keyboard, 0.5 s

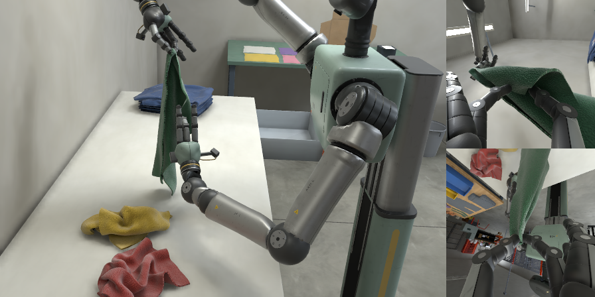R -143 306 1388, 48 67 -57, 57 26 78, 0, tips 0 -10 143, 23 78 145, 0 8 147, -23 82 144. L -104 531 1347, -22 -55 81, -15 84 53, 29, tips 0 24 145, 23 -102 130, 0 -23 146, -23 -101 131. Base. Camera 1625, 2 41 91, 100 -5 0

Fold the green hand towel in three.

R> x1 L> r5 w1
